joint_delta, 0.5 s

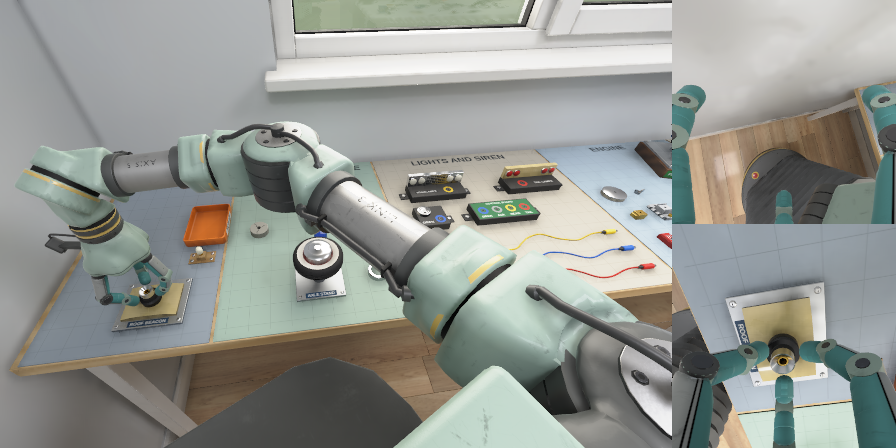R joints 90 -2 -94 63 -122 104 -84, 553 66 50, 0 0 -100, 44 -90 0, 32, tips 0 -24 147, 21 13 147, -21 12 147. L joints 153 0 20 133 -6 124 145, 44 385 410, 52 34 -78, 85 -17 49, 142, tips 0 82 147, 71 -41 147, -71 -41 147. Torso joints 246. Base. Head -33 44. Camera 94 -44 524, 61 -39 -69, -54 -84 0

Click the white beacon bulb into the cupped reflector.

R533548510471511537409498t500501500i499499500m501499500 L499501499505502496498500 T502 B500500500
